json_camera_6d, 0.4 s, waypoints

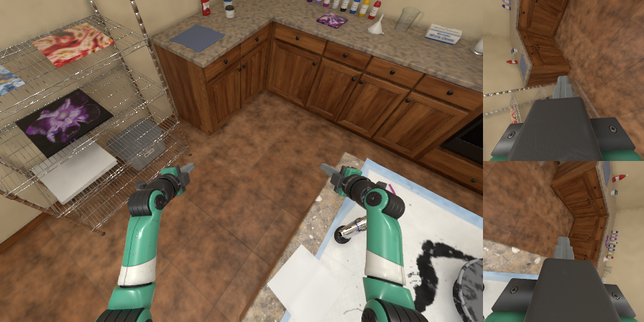R 284 21 691, -17 -32 93, 19 -94 -29, 0. L -174 19 690, 17 -32 93, 18 94 29, 0. Base. Head 0 57. Camera 1768, 0 -54 -84
{"right": {"position": [0.284, 0.021, 0.691], "rotation": [-0.968, -0.125, -0.218, 0.186, -0.940, -0.287], "gripper": 0.000}, "left": {"position": [-0.174, 0.019, 0.690], "rotation": [0.969, -0.119, -0.217, 0.180, 0.941, 0.287], "gripper": 0.000}, "base": [0.000, 0.000, 0.000], "head": [0.000, 1.001]}

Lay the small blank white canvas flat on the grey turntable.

{"right": {"position": [0.283, 0.020, 0.692], "rotation": [-0.968, -0.126, -0.217, 0.186, -0.939, -0.288], "gripper": 0.000}, "left": {"position": [-0.174, 0.019, 0.689], "rotation": [0.969, -0.118, -0.219, 0.179, 0.940, 0.289], "gripper": 0.000}, "base": [-0.077, -0.005, -0.110], "head": [-0.001, 1.001]}
